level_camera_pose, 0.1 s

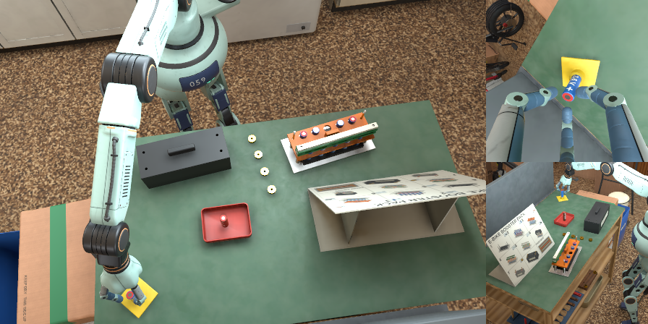R -322 1013 67, -4 92 -39, 91 20 37, 34, tips 0 -25 146, 21 12 146, -21 12 146. Base. Camera 1097, -3 92 39, 100 3 0
R420753267496592461591520537034t500500500i500500500m500500500 B500500500

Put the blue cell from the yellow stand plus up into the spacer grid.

R420756267496592461591520537020t500504499i494497498m505497498
